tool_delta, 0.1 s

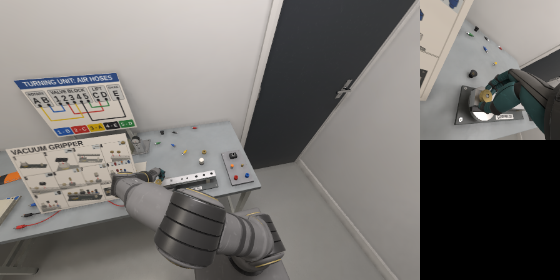R -234 585 300, 0 100 0, 34 0 94, 26, tips 12 20 104, 18 60 105, 3 57 106. Base. Camera 1518, 0 72 69, 100 0 0

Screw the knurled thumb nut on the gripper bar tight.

R500498500500500488496t501505500i500501500m500500499
